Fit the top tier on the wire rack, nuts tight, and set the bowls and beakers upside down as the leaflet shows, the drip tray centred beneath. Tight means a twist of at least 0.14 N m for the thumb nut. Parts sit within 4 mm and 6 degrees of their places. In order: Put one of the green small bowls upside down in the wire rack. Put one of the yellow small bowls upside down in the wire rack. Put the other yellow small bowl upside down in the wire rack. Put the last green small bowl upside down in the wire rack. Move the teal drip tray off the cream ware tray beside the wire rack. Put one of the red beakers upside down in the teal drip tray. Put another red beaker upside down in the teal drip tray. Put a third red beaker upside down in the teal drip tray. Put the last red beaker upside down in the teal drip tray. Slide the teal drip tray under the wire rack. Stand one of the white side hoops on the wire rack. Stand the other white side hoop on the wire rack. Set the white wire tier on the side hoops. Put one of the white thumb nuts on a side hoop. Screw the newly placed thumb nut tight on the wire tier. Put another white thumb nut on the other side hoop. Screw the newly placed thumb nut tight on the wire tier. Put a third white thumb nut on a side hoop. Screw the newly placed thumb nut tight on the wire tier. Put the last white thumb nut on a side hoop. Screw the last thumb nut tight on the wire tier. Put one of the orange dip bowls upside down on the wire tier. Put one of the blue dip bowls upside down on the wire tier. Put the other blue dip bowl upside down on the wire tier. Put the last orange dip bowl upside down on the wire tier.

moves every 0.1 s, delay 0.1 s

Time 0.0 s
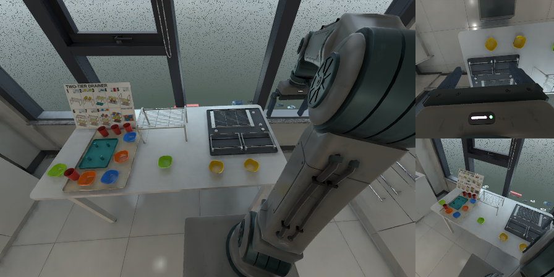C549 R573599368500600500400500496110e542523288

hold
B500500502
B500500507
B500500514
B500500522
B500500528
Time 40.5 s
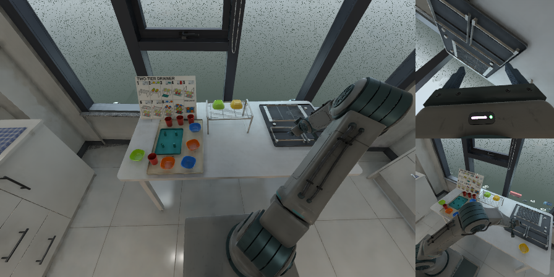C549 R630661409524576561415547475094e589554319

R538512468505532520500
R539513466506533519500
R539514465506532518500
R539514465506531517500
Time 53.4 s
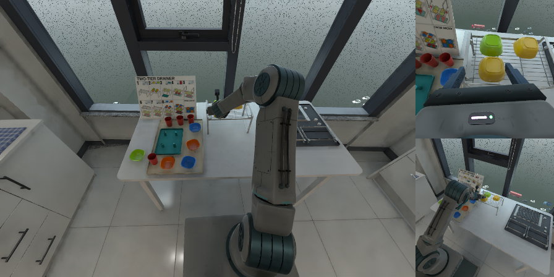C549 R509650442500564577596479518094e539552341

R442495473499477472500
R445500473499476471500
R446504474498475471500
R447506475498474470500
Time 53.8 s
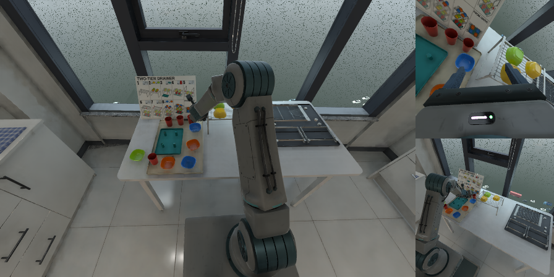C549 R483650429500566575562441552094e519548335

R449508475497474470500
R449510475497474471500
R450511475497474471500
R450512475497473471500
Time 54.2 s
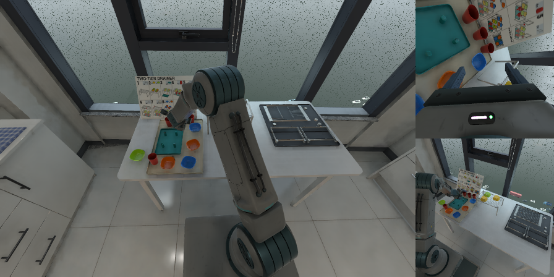C549 R462654419502570572508428569094e503551331

R450512474497473471500
R450512474496473472500
R449514473495473472500
R449515473495473472500
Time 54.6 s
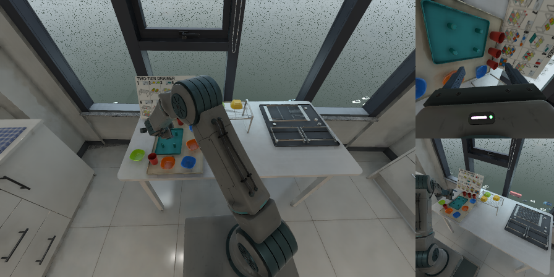C549 R440660408504573568452442566094e492557330

R448515472494473472500
R446515471494473473500
R446516471493474475500
R447516471493476477500
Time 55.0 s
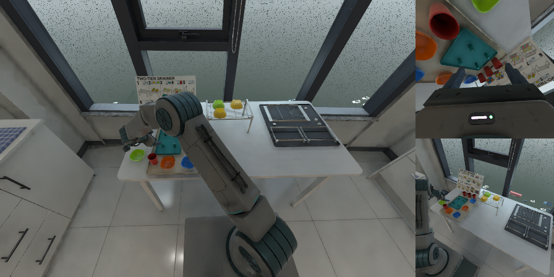C549 R420665397508577563417470547094e480569331

R450514472494479480500
R456512475495483484500
R464510480496487488500
R475508487497491492500
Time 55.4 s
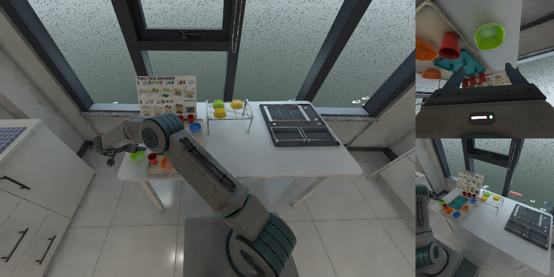C549 R399671385512580559403498524094e468584329

R484505491498494496500
R492502496499497498500
R497500499
hold
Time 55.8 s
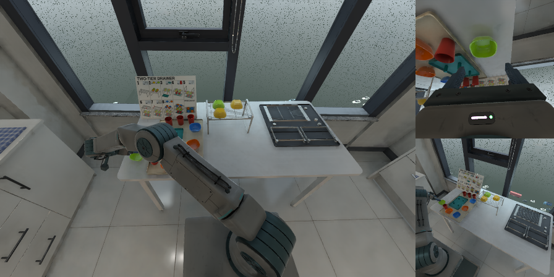C549 R396672384512581558402501520094e465588327

hold
hold
hold
R501507501503500500500
R501516503505500499500
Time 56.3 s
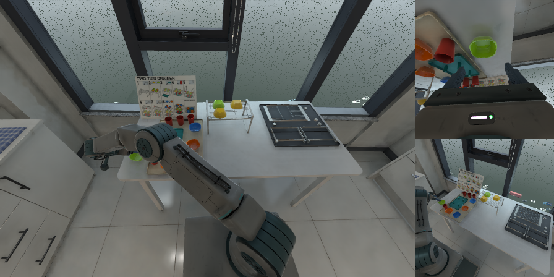C549 R396674384513579560402500520094e464588327

R501526504508501498500
R502530505510501498500
R503530506508501499500
R502525507505500499500
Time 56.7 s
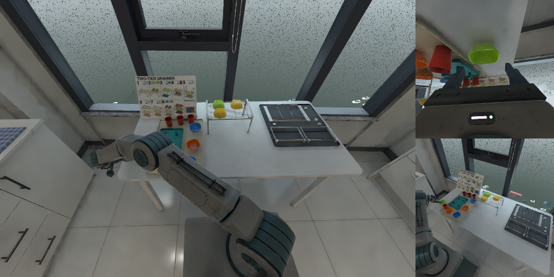C549 R397686387515571568402500521094e460598325

R502521507503500500500
R501517505
R501509503
hold
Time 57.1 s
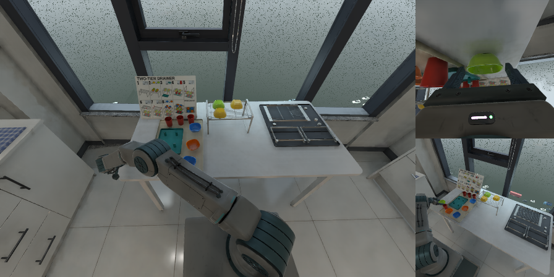C549 R397692389515570570402500521094e459604325

hold
hold
R500500500500500500497
R500500500500500500496
hold
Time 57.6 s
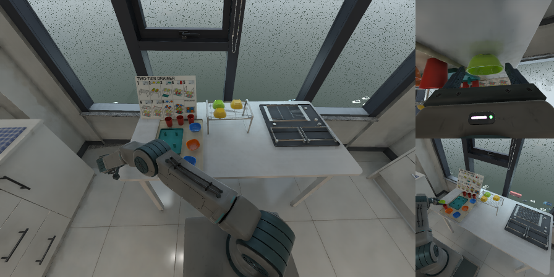C549 R397692389515570570402500521090e459604325

R500500500500500500497
hold
R500500500500500500497
hold
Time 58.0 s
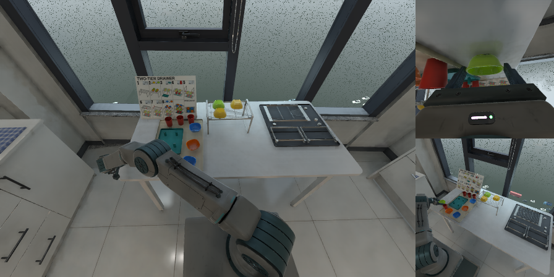C549 R397692389515570570402500521084e459604325

R500499500500500500497
hold
R500500500500500500497
hold
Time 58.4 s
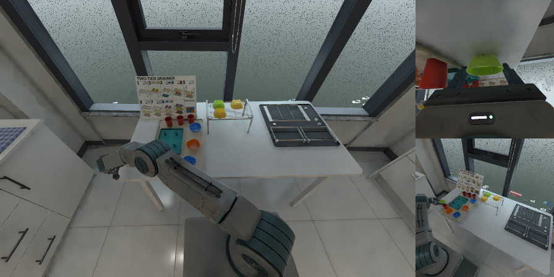C549 R397692389515570570402500521081e459604325

R501500499
hold
hold
hold
R500492501
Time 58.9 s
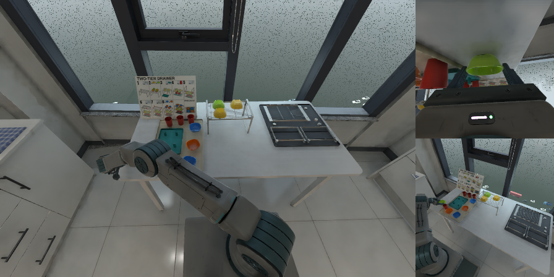C549 R397692388515570570402500521081e459604325

R500485500500501501500
R499483500502505507500
R499486501504511514500
R499488502506517521500
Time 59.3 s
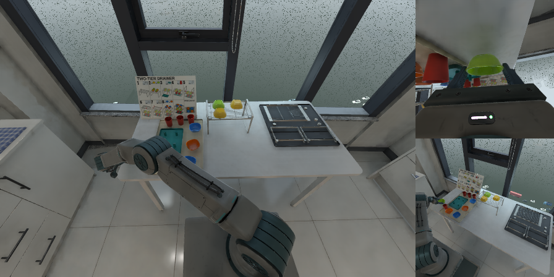C549 R397685389513569571406485532081e460599325

R499491502507522527500
R498493502507524531500
R498495502507524532500
R498495503507524532500
